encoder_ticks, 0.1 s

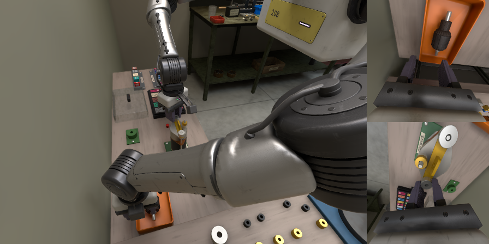R joints 81 14 -114 99 76 -66 -31, 435 -4 167, 0 0 -100, 86 51 0, 21. L joints 78 31 -120 68 -86 53 -54, 589 265 102, 0 0 -100, -100 4 0, 50. Torso joints 526. Base. Camera 542 468 591, -21 -69 -69, -96 27 3
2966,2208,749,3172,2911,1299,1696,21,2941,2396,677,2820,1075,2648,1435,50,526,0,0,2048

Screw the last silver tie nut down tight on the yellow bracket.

2945,2220,773,3185,2889,1275,2030,0,2941,2396,677,2820,1075,2648,1435,50,526,0,0,2048
